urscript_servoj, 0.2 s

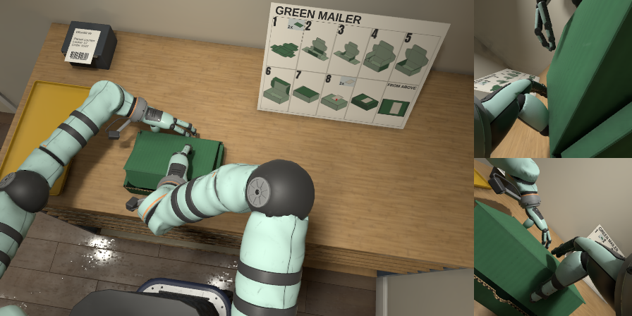R joints 119 32 -119 120 67 -81 158, 471 -33 116, 22 0 -98, 98 -3 22, 78, tips 13 -7 104, 18 81 107, 3 85 105. L joints 68 19 -44 36 137 -82 -57, 586 17 38, -8 -35 -93, -3 94 -35, 79, tips 13 6 103, 17 -82 106, 4 -90 105. Torso joints 260. Base. Camera 214 -200 950, 34 5 -94, 14 -99 0
servoj([2.0814, 0.5542, -2.0797, 2.0937, 1.1644, -1.4219, 2.7640]) # right
rq_move(10) # right
set_thumb([0.013, -0.007, 0.104]) # right
set_index([0.018, 0.081, 0.107]) # right
set_middle([0.003, 0.085, 0.105]) # right
servoj([1.1920, 0.3375, -0.7762, 0.6220, 2.3835, -1.4312, -0.9900]) # left
rq_move(4) # left
set_thumb([0.013, 0.006, 0.103]) # left
set_index([0.017, -0.082, 0.106]) # left
set_middle([0.004, -0.090, 0.105]) # left
set_torso([0.260])
set_base([0.000, 0.000, 0.0000])

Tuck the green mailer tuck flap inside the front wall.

servoj([2.0682, 0.5469, -2.0824, 2.0812, 1.1536, -1.4237, 2.7679]) # right
rq_move(23) # right
set_thumb([0.014, -0.003, 0.105]) # right
set_index([0.018, 0.085, 0.105]) # right
set_middle([0.003, 0.084, 0.105]) # right
servoj([1.1902, 0.3394, -0.7770, 0.6277, 2.3802, -1.4265, -0.9904]) # left
rq_move(7) # left
set_thumb([0.014, 0.006, 0.103]) # left
set_index([0.018, -0.080, 0.106]) # left
set_middle([0.003, -0.089, 0.105]) # left
set_base([0.000, 0.000, 0.0001])
